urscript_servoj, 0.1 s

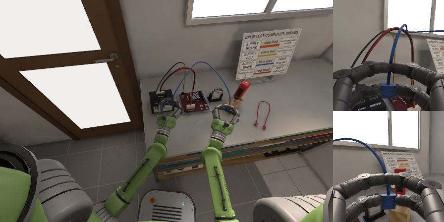R joints -8 -34 24 104 62 36 5, 526 -256 1070, 90 -36 23, -37 -93 -1, 0, tips 19 -9 129, 18 0 130, -18 17 130, -18 -18 130. L joints -33 -22 14 107 76 26 -3, 537 20 1070, 97 -17 19, -17 -99 0, 0, tips 18 9 131, 18 -5 132, -18 -18 130, -18 18 130. Torso joints 752. Base. Camera 104 8 1589, 58 5 -81, 9 -100 0
servoj([-0.1409, -0.5897, 0.4189, 1.8160, 1.0844, 0.6241, 0.0920]) # right
rq_move(255) # right
set_thumb([0.019, -0.009, 0.129]) # right
set_index([0.018, 0.000, 0.130]) # right
set_middle([-0.018, 0.017, 0.130]) # right
set_ring([-0.018, -0.018, 0.130]) # right
servoj([-0.5686, -0.3926, 0.2449, 1.8726, 1.3254, 0.4533, -0.0510]) # left
rq_move(255) # left
set_thumb([0.018, 0.009, 0.131]) # left
set_index([0.018, -0.005, 0.132]) # left
set_middle([-0.018, -0.018, 0.130]) # left
set_ring([-0.018, 0.018, 0.130]) # left
set_torso([0.752])
set_base([0.000, 0.000, 0.0000])

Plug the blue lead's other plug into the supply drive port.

servoj([-0.1393, -0.5898, 0.4184, 1.8164, 1.0838, 0.6229, 0.0941]) # right
set_thumb([0.019, 0.008, 0.117]) # right
set_index([0.018, -0.026, 0.106]) # right
set_middle([-0.018, -0.011, 0.110]) # right
set_ring([-0.018, 0.011, 0.109]) # right
servoj([-0.5701, -0.3922, 0.2451, 1.8723, 1.3250, 0.4547, -0.0521]) # left
set_thumb([0.018, -0.009, 0.115]) # left
set_index([0.018, 0.024, 0.105]) # left
set_middle([-0.018, 0.010, 0.111]) # left
set_ring([-0.018, -0.010, 0.110]) # left
set_base([0.001, -0.004, 0.0070])
